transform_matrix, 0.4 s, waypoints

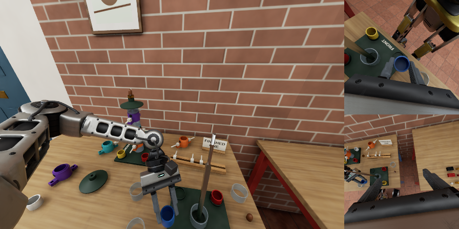R 339 -267 434, 54 20 -82, 34 -94 0, 110. L 278 118 107, -44 -43 -79, -71 71 1, 39. Base. Camera 124 36 499, 83 36 -43, 40 -92 0
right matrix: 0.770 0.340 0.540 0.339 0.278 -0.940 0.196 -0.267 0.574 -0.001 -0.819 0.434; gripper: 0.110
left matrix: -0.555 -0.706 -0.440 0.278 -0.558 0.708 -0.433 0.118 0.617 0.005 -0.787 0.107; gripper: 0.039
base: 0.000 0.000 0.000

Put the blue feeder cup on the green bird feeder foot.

right matrix: 0.770 0.340 0.540 0.339 0.278 -0.940 0.197 -0.267 0.574 -0.002 -0.819 0.434
left matrix: -0.581 -0.671 -0.461 0.259 -0.529 0.741 -0.413 0.087 0.619 0.004 -0.786 0.062; gripper: 0.033
